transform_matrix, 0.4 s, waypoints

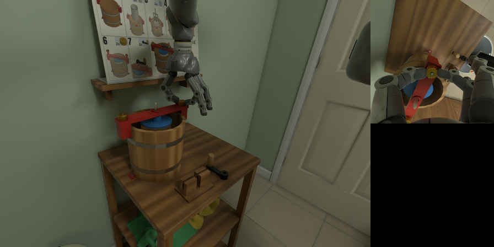R 588 153 222, -4 -2 -100, -85 -52 4, 21, tips 0 -24 157, 30 94 176, 0 20 160, -30 95 176. Base. Camera 56 491 438, 75 -51 -42, -54 -84 5
matrix: 0.521 -0.853 -0.035 0.588 -0.854 -0.520 -0.023 0.153 0.001 0.042 -0.999 0.222; gripper: 0.021; thumb: 0.000 -0.024 0.157; index: 0.030 0.094 0.176; middle: 0.000 0.020 0.160; ring: -0.030 0.095 0.176
base: 0.000 0.000 0.000

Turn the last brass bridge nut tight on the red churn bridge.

matrix: 0.369 -0.929 -0.039 0.588 -0.930 -0.368 -0.017 0.153 0.001 0.043 -0.999 0.224; gripper: 0.006; thumb: 0.000 -0.013 0.152; middle: 0.000 0.001 0.150
